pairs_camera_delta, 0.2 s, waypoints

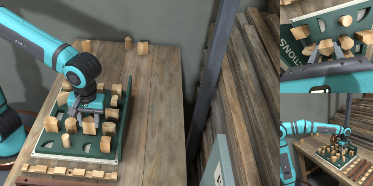R -171 101 946, -4 74 67, -100 -8 3, 43. Camera 791, 4 -75 -67

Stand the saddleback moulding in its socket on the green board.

position x=+0 y=+2 z=+1 grip=-10
